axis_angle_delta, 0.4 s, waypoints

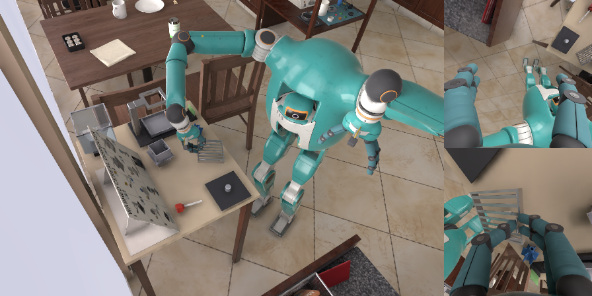R 428 -246 89, -27 18 -94, 63 -71 -32, 1, tips 0 -10 146, 12 8 147, -12 9 146. L 392 282 483, 0 0 -100, 6 -100 0, 126, tips 0 75 145, 12 -74 147, -12 -74 147. Base. Camera 1039 362 1167, -49 -39 -78, -66 75 4

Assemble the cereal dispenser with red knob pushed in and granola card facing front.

right position: -5.4 -3.3 3.4; rotation: -0.26 -0.12 -0.96 35.2; gripper: 0.0; thumb: 0.0 0.8 -0.3; index: 0.0 -0.5 -0.2; middle: 0.0 -0.4 -0.2
left position: 0.0 0.0 0.0
base: 0.0 0.0 0.0
